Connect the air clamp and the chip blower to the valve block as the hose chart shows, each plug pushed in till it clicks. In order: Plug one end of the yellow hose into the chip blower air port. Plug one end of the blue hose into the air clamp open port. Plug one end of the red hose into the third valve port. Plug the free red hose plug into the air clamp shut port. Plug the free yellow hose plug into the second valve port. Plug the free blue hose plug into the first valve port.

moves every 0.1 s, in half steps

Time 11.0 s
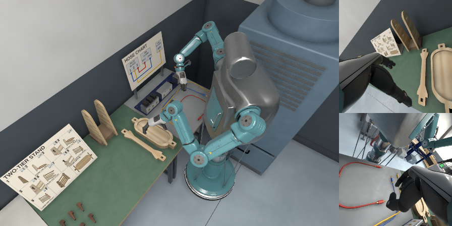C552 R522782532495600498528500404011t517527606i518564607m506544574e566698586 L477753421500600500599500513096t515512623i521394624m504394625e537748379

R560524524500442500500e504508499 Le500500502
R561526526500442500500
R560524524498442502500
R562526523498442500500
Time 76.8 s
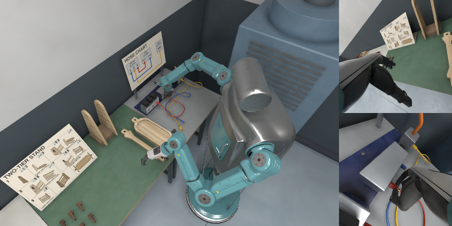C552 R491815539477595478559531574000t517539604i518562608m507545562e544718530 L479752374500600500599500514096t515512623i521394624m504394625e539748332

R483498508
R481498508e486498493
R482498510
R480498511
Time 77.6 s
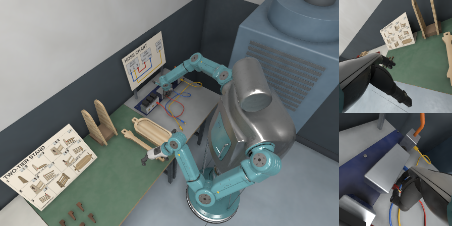C552 R489815540478595478560531574000t515539604i518562608m507545562e542719529 L480752374500600500599500514096t515512623i521394624m504394625e539748332

hold
R489498505
R495498503
R500500500
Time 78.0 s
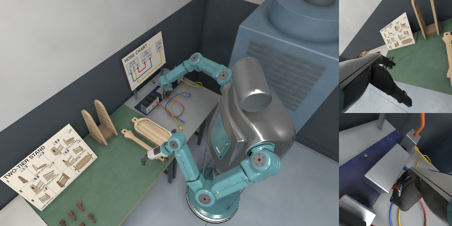C552 R489815540477595479559531574000t515539604i518562608m507545562e542718529 L479752374500600500599500514096t515512623i521394624m504394625e539748332

R503500497
hold
R502500500
hold
hold
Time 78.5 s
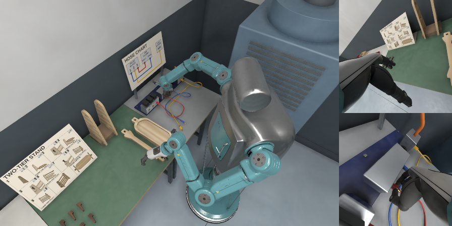C552 R489815540477595478559531575000t517539604i518562608m507545562e543718530 L479753374500600500599500514096t515512623i521394624m504394625e539748332

hold
R500500500t502514492i503484490
Rt501505498i501494498
Rt499499500i498500500
Rt499499500i496502500
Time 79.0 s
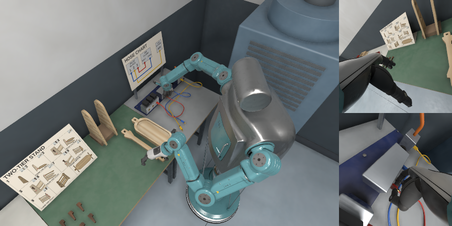C552 R490815540477595479559531574000t517538605i519562609m507545562e543718530 L479753374500600500599500514096t515512623i521394624m504394625e539748332

R498500500t499498501i498502500
Rt500497500i499503499
R500498500t500495500i499504499
hold
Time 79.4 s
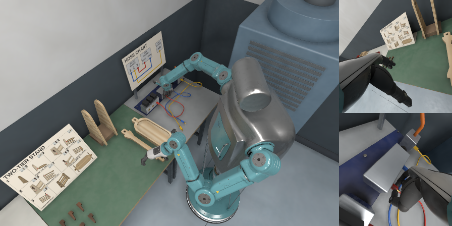C552 R489815540477595478559531575005t517535605i517566608m507545562e543718530 L479753374500600500599500514096t515512623i521394624m504394625e539748332

Rt500495501i500501500m500499505
Rt500496501m500498507
Rt500496501m500499509
R502496498t501497501
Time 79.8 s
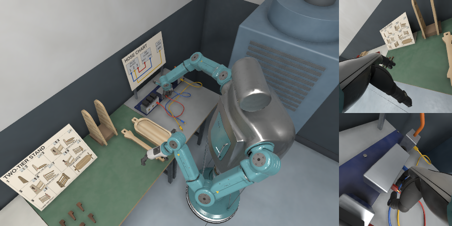C552 R489815540477595478559531575010t517530606i517567608m507543569e543718530 L479753374500600500599500514096t515512623i521394624m504394625e539748332

R505486495m500501504
R512472491500498500500m499501503
R521456485500494500500
R531450483502486500500m500500501
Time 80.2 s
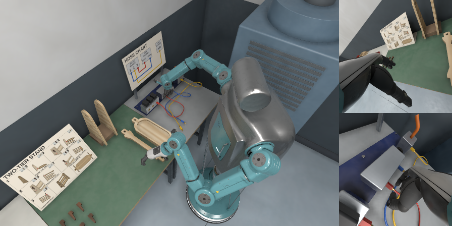C552 R492810538477595478557531576012t518528606i517567608m506544574e547714532 L479753374500600500599500514096t515512623i521394624m504394625e539748332

R537450482502474498500
R539460481503462497500
R540472485503452497500
R542482487505446497500
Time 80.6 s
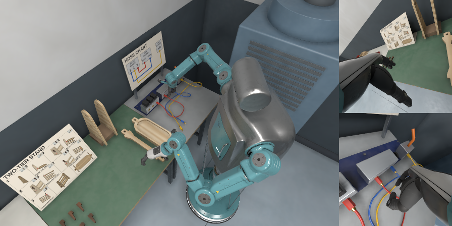C552 R500801534484596476537528589012t518528606i517567608m506544574e555705537 L479753374500600500599500514096t515512623i521394624m504394625e539748332

R542484487505442497500
R542486485506442499500
R542486487506442499500
R542486487506442501500
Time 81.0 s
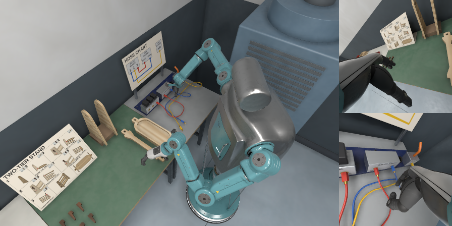C552 R509798532496597477498523597012t518528606i517567608m506544574e563698539 L479753374500600500599500514096t515512623i521394624m504394625e539748332

R542486487506442501500
R542486485506442501500
R542486485505442503500
R542490485505442503500e541468499
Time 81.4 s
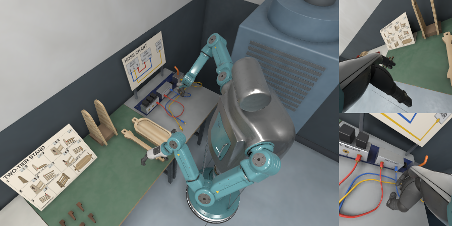C552 R518795529503598481457518589012t518528606i517567608m506544574e570690540 L479753374500600500599500514096t515512623i521394624m504394625e539748332

R544496486505442503500e536468498
R542504485505442505500
R544512486505442505500
R542518487503444505500
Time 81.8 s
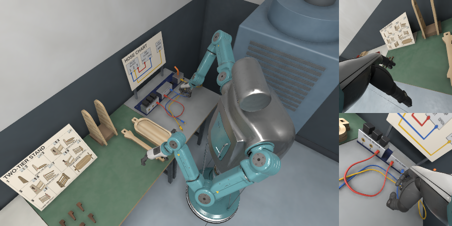C552 R527796526507599488424513564012t518528606i517567608m506544574e576685539 L479753374500600500599500514096t515512623i521394624m504394625e539748332

R542522487503444505500
R542522487501442506500
R544522486502442508500
R544522486502442508500
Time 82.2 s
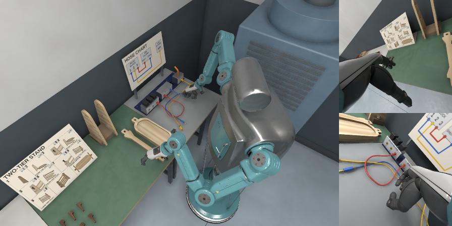C552 R536800524507600493404508528012t518528606i517567608m506544574e580685539 L479753374500600500599500514096t515512623i521394624m504394625e539748332

R544522484500440508500
R542522487499442506500
R541522489499448506500e532522497
R537520490501452504500e492510502
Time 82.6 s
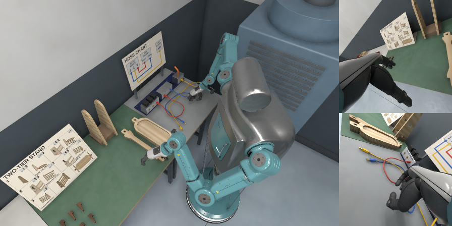C552 R545805521504600495401503489012t518528606i517567608m506544574e588689539 L479753374500600500599500514096t515512623i521394624m504394625e539748332

R532516489499454504500e456506505
R528514488497458505500e442504506
R523512491498470502500e460506505
R515508495498480502500e472508502
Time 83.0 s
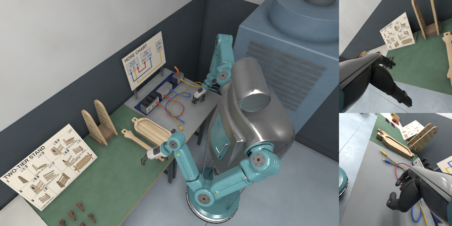C552 R551808519502600496408501461012t518528606i517567608m506544574e579690540 L479753374500600500599500514096t515512623i521394624m504394625e539748332

hold
R502502498
hold
hold
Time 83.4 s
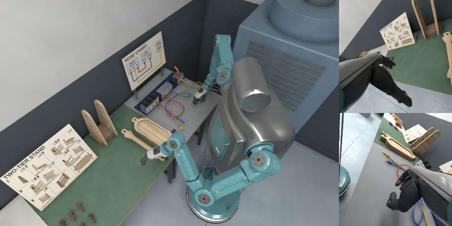C552 R552808519502600495410500457012t518528606i517567608m506544574e577690540 L479753374500600500599500514096t515512623i521394624m504394625e539748332

hold
B501501500
B506505500
B516513500
B526522501
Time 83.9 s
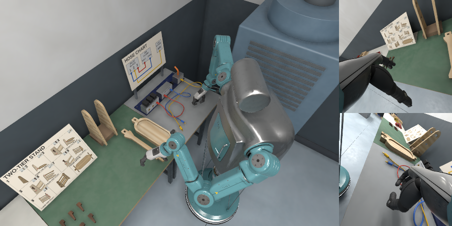C552 R550809516502600495409499458012t518528606i517567608m506544574e575690537 L477752372500600500599500514096t515512623i521394624m504394625e537748329

B535530501
B542535501
B546538501
B547539502
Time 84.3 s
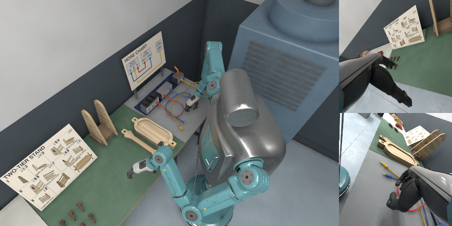C552 R534808499502600495410500457012t518528606i517567608m506544574e559690520 L462753354500600500599500515096t515512623i521394624m504394625e522748312

B546537502
B541534501
B534529501
B526522501
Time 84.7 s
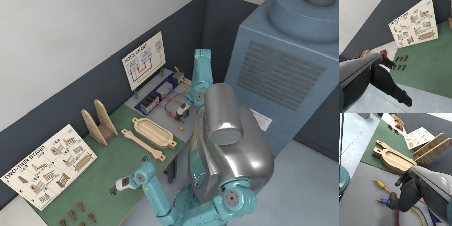C552 R517808480502600495410500457012t518528606i517567608m506544574e543690502 L445753335500600500599500515096t515512623i521394624m504394625e506748294

B516513500
hold
hold
hold
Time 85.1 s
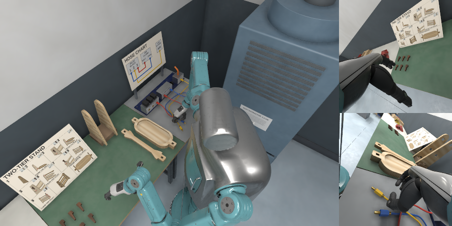C552 R514808477502600495410500457012t518528606i517567608m506544574e539690499 L442753332500600500599500515096t515512623i521394624m504394625e503748290

hold
hold
hold
hold
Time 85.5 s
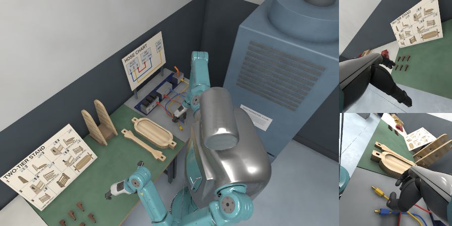C552 R514808477502600495410500457012t518528606i517567608m506544574e540690499 L442753332500600500599500515096t515512623i521394624m504394625e503748290

hold
R501508496
R501520494
R504538489e459536501
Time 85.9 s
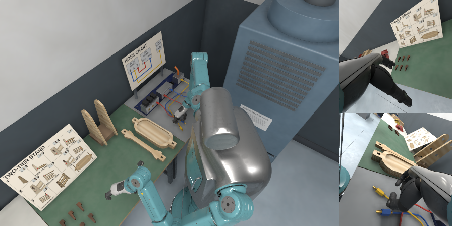C552 R514810476502600495410499457012t518528606i517567608m506544574e538692499 L442753332500600500599500515096t515512623i521394624m504394625e503748290

R505550487e447550499
R505554485
R502550489502502500500
R503540495
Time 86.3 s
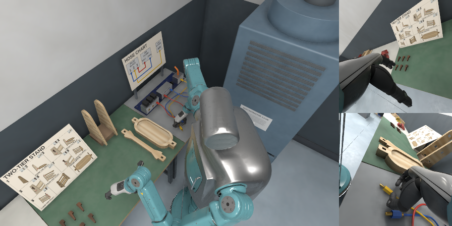C552 R515821474502600495410500457012t518528606i517567608m506544574e528703498 L442753332500600500599500515096t515512623i521394624m504394625e503748290

R502528500
R500518500
R500510500
R500504500
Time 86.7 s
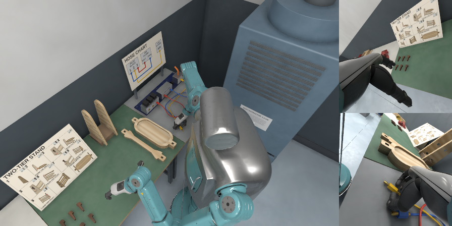C552 R515825473502600495409500458012t518528606i517567608m506544574e526708497 L442753332500600500599500515096t515512623i521394624m504394625e503748290

hold
Rt500505500i500495500
hold
hold
